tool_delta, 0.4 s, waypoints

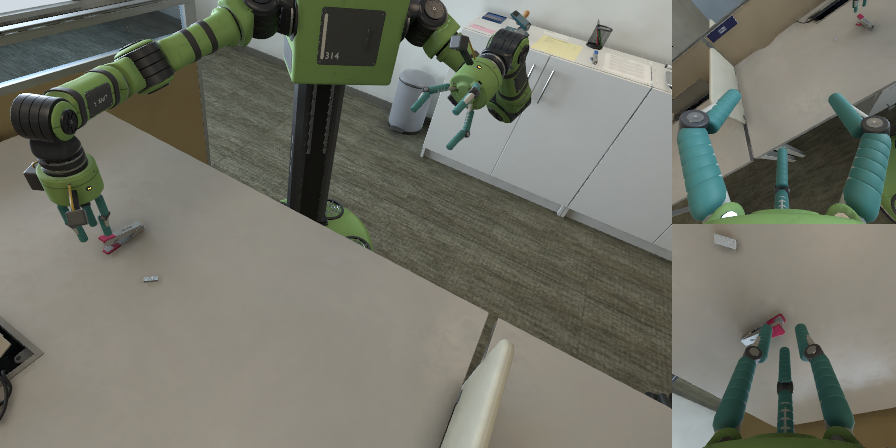R -375 572 528, 1 100 2, -50 2 -87, 32. L 238 349 660, -61 44 -66, -75 -4 66, 102. Camera 647, 9 69 72, 99 -13 0

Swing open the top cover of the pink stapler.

R497502564500500500500 L500500500
